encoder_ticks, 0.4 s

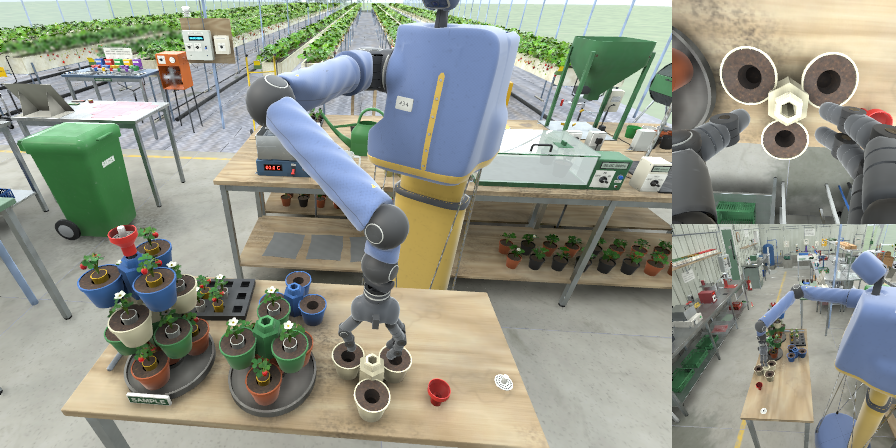R joints 92 -1 -114 81 -67 6 53, 747 185 157, -1 -1 -100, -50 87 0, 75, tips 0 -50 177, 15 48 178, -15 48 178. Torso joints 932. Base. Camera 1279 432 895, -70 -47 -54, -56 83 1
3096,2037,750,2973,1285,2113,2652,75,0,-50,177,15,48,178,-15,48,178,932,0,0,2048

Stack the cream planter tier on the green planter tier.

3082,2029,746,2962,1295,2100,2650,76,0,-50,177,15,49,178,-15,48,178,933,0,0,2048
